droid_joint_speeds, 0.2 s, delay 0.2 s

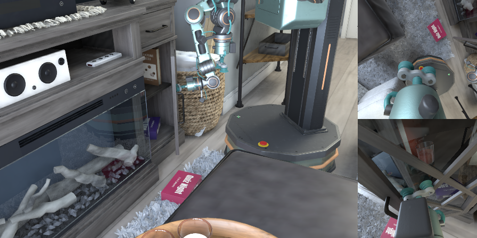R joints 65 9 31 86 13 101 -13, 499 -187 459, 96 -24 -16, -24 -97 0, 40. L joints 127 32 32 125 44 -8 -10, 411 258 686, 0 0 -100, 0 -100 0, 40. Torso joints 452. Camera 826 1427 1095, -18 -88 -44, -97 22 -4

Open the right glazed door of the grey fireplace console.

[0.13, -0.06, -0.25, 0.34, -0.07, -0.20, 0.33, 0.00, 0.00, 0.00, 0.00, 0.00, 0.00, 0.00, 0.00, 0.00, 0.000]
